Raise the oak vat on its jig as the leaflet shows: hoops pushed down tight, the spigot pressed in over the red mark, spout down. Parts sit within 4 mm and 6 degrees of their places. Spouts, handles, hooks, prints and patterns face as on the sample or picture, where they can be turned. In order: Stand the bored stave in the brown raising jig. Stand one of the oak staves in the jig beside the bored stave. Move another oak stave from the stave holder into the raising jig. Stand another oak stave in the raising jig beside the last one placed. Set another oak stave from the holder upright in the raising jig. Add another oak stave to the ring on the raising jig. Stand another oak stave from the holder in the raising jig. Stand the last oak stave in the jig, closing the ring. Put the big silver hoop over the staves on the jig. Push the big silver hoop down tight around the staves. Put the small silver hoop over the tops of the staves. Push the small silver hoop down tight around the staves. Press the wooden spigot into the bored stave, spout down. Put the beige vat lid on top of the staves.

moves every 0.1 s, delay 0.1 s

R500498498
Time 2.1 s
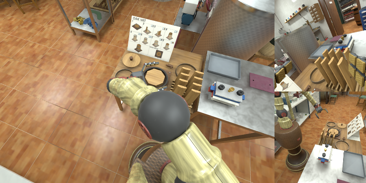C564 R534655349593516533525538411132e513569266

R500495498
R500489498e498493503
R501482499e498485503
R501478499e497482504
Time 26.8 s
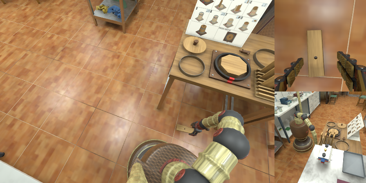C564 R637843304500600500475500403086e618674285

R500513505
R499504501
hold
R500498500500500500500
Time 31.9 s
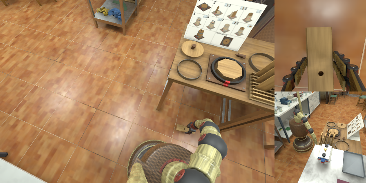C564 R638867308500600500475500403065e609702279

R500474500e499478499
R499475499e498480499
R499476499e498481499
R500475500e499480499
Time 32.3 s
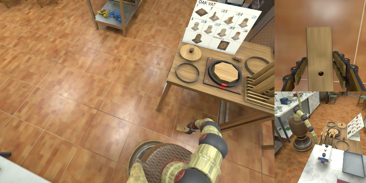C564 R638867308500600500475500403065e609701279

R500475500e499480499
R500474500e499479499
R499477499e498482498
R500478500e498483498
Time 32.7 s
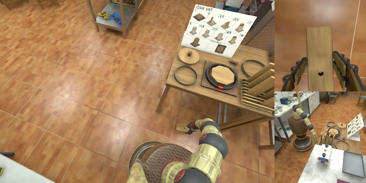C564 R638867308500600500475500403065e609701279

R499479499e498484498
R500476500e499481500
R500477500e499482499
R500478500e498483499
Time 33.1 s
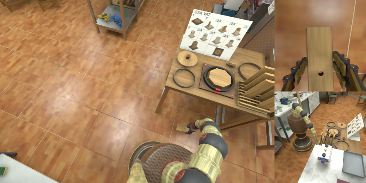C564 R638867308500600500475500403065e609701279

R499478499e499482499
R500477500e499482499
R500477500e498483499
R499478499e498484498
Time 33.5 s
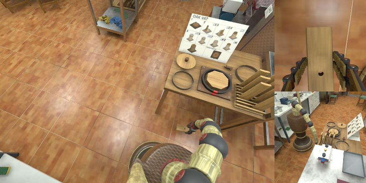C564 R638867308500600500475500403065e609701279

R499477500e498482499
R500476500e499482499
R500476500e499481499
R500477499e499483499
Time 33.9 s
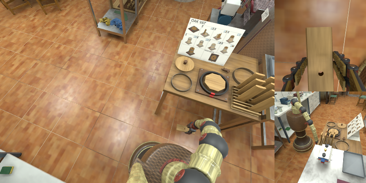C564 R638867308500600500475500403065e609701279

R500479500e498484499
R500480500e498486499
R499483500e497489497
R500486500e494494495
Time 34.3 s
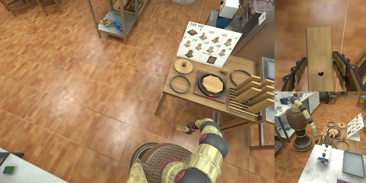C564 R638867308500600500475500403065e608701279

R499491499e496498496
hold
R499498499
hold
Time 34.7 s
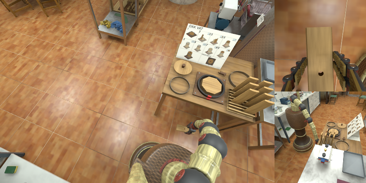C564 R638868308500600500475500403065e608703278

hold
hold
R495488493499504501500
R491478485497508502500
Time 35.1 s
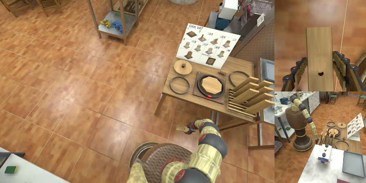C564 R637867307499600499473499404065e608701279

R488469479495512504500
R485465474493514505500
R484462472493515505500
R484462472493514505500
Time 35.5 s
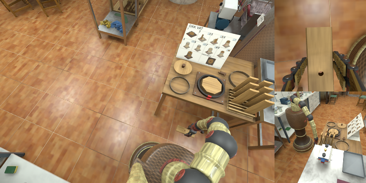C564 R631854297494600493455491411065e615684282

R484463472493514506500
R483463473493515506500
R484461474493515505500
R486460474493516505500
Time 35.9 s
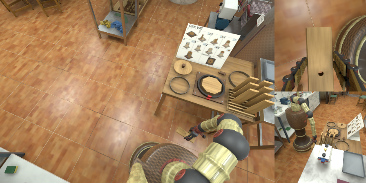C564 R625839286485598486439480424065e621668283

R488458477493516504500
R490457480493517503500
R494454483493517502500
R496453486493517502500
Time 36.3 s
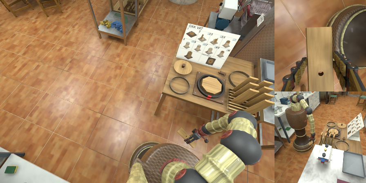C564 R621822278477596482424471442065e625652281

R498452489493517501500
R499452490493518500500
R500452491493518500500
R500452491493518500500
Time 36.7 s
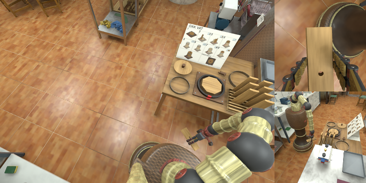C564 R621803274472594480412467466065e628634278

R499453491493517500500
R500453491493517499500
R500453492493518499500
R501453493493519499500
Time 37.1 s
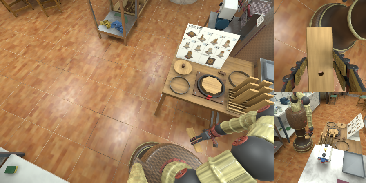C564 R621783270469593479406467493065e628616274

R501455494494519499500
R501457495494518499500
R501458496494518499500
R502459497494519499500
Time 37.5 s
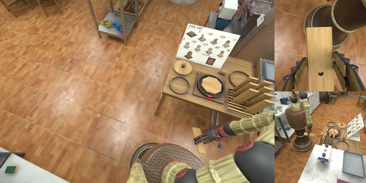C564 R622766268465592480407469522065e626600269

R502460497494519499500
R502460497494518498500
R502460498495518498500
R501460498495519499500
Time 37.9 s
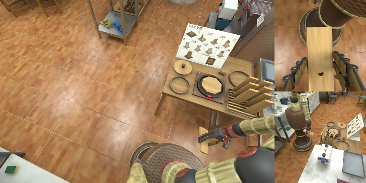C564 R623749267463591483416475548065e622586263

R501462500495519500500
R501464502495519500500
R501466506496519501500
R500468508498519501500
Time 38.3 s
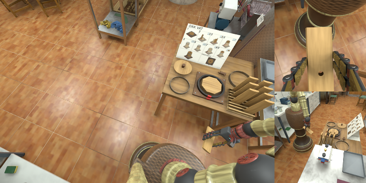C564 R624735269459590488433479571065e618575258

R500470511499519502500
R498471512500520503500
R498473514500520504500
R499475516501519504500
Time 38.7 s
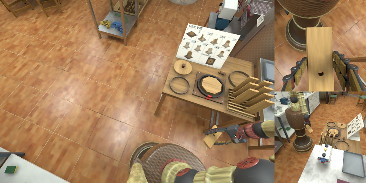C564 R624723274454589499457478587065e615567253

R499477517502519504500
R498477518502519505500
R498477518502519505500
R498477518503519505500
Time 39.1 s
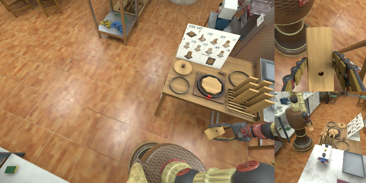C564 R624714281450585514484474595065e613563250

R500477519503519505500
R501477519503519505500
R502478520504518506500
R503478520505518507500
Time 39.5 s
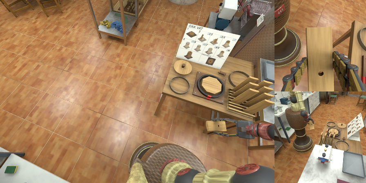C564 R624705290450581532512470595065e610559247

R504479520506517508500
R505480519506517508500
R505480519507517508500
R506480520507517508500
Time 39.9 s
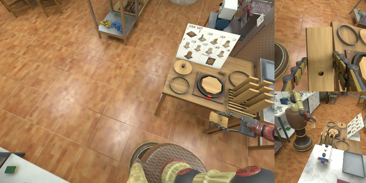C564 R627697298452572550538466586065e610558244

R507481520508516508500
R509481520509516508500
R510482520509516509500
R511483519509516509500
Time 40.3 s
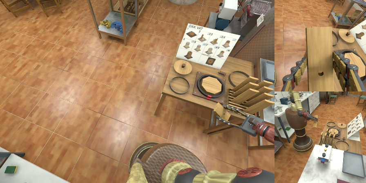C564 R631690307457559569561463570065e611558242

R512485518509516508500
R513486516509516508500
R515488514509515509500
R517490513509515509500
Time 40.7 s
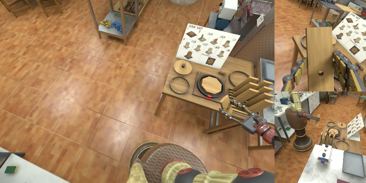C564 R638685314468545583579465549065e613561241

R520492512509516508500
R521493511509516508500
R522495509509516508500
R524498507509516507500
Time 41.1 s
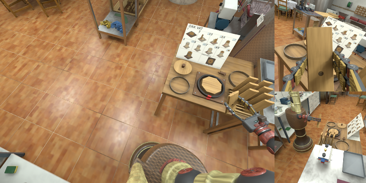C564 R647682319483531594592471526065e617565241

R526500505509516507500
R527501505509515507500
R527503504509516507500
R526504503508515507500
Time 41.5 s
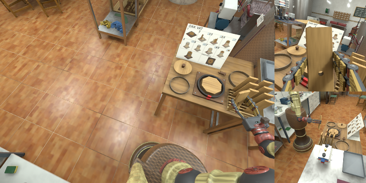C564 R659683321503518598598479501065e622573242

R516503501506510504500
hold
R498498500500501500500
Re508499504
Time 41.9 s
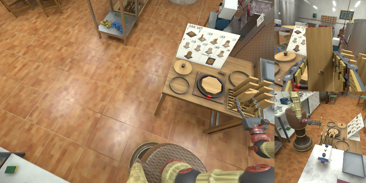C564 R663685321511513599598483491065e624576243

R498498500
hold
R501500500501501500500
R511503500504506502500
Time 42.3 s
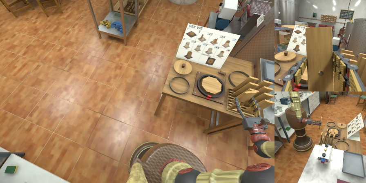C564 R664685322511513599598483491065e625576243

R523509500507513505500
R530517498509516506500
R532521496508517506500
R531524497507517505500
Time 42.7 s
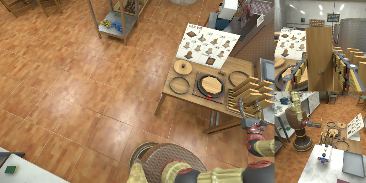C564 R675692321530504595595493471065e630587246

R529523500506515504500
R521519506505510503500
R514513511502505502500
R506506509
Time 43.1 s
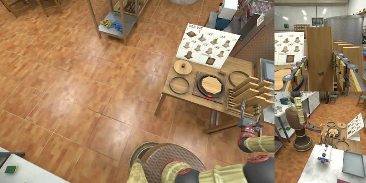C564 R685700323543500590590500457065e633598252

R500501503500501500500
hold
hold
hold
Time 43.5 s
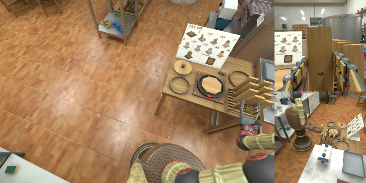C564 R685701324544500590590500456065e634599253

R500498500
R500502501
R501510503
R500515504
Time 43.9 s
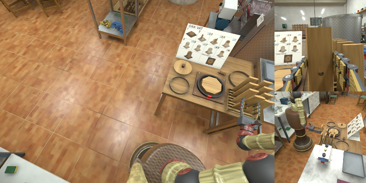C564 R686703325544500590590500456065e635601253

R500514503
R499510501
R498507499
R498508499
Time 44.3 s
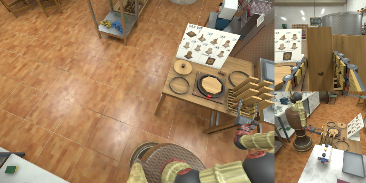C564 R687708325544499590590500456065e636606255

R498512500
R498516500
R498520501
R498521500
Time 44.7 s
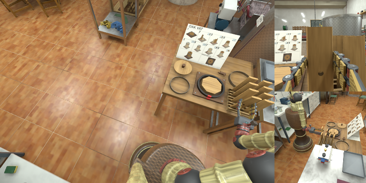C564 R689709327544495590590499456066e639610257

hold
hold
R496515499496500503500
hold
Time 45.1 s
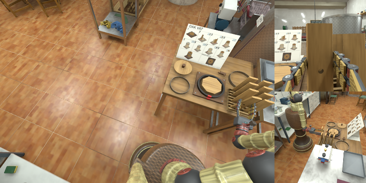C564 R689710327544496590590498456065e639611256

hold
R496507499
R496500499
R496495499497501502500
R496491498499503500500
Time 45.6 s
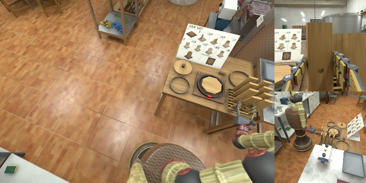C564 R688710326544498590590498456065e636608255

R495490497501504499500
R496492498502505497500
hold
hold
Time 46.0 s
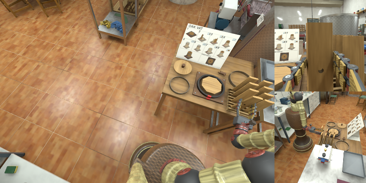C564 R686708325549497587587497450065e635607257

hold
hold
hold
hold
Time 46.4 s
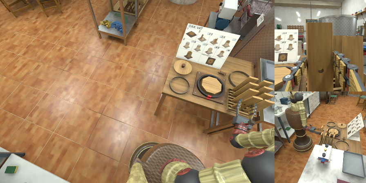C564 R686708325550497587587497450065e634607257

R498498500
R497498500
hold
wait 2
R499501500500501500500
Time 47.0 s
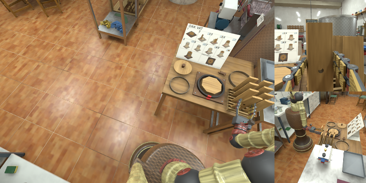C564 R686708325550497587587497450065e634607257

R499504500500502501500
R499505500
R499504500500501500500
R499504499
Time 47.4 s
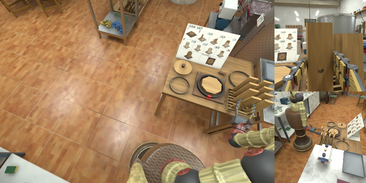C564 R686711325551497586586498449065e634609258

R499504499
hold
hold
R498498500
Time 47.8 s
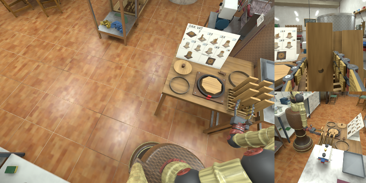C564 R686712325552497586586498448065e635611258

hold
R498499500
R499502500
R499505500
R499507499
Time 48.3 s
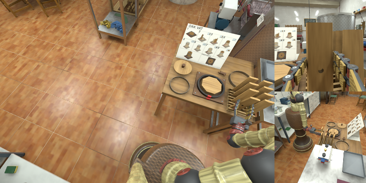C564 R686713325551497586586498448065e635612258

R499506499
hold
hold
hold
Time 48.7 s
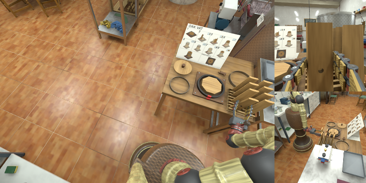C564 R686716325552497586586498448065e636614259

R498500500
R498501500500500500513
hold
hold
hold
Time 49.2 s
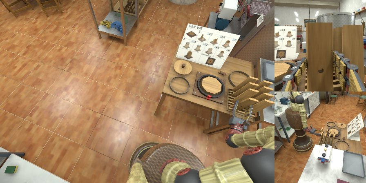C564 R686716325552496586586498448065e636615259

hold
R499499500
hold
hold
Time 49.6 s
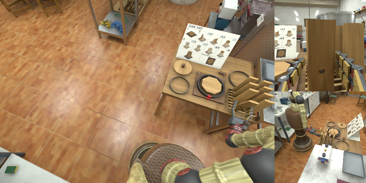C564 R686717325552497586586498448078e635615259

hold
hold
hold
hold
R493498490
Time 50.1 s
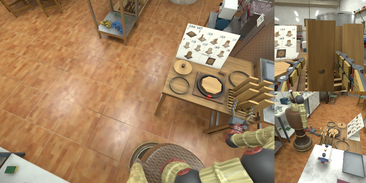C564 R686717325552497586586498448078e636615259

R485498479
R477496471
R472492472500499500460
R465487477498497499460
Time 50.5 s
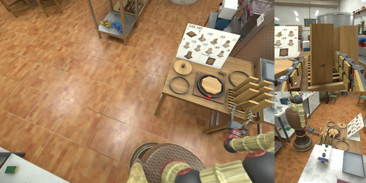C564 R678715315551497586586498448078e636613253

R461482483496493498460
R461481490494488497500
R464481494493484496460
R468482497492482496464
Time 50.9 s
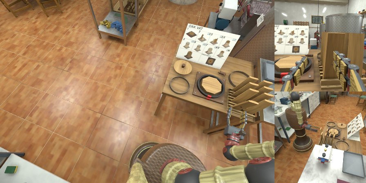C564 R663709310539503592592491461059e634602245

R470482497491482496500
R470483498491482495500
R468483498491482495500
R469483497490482496500
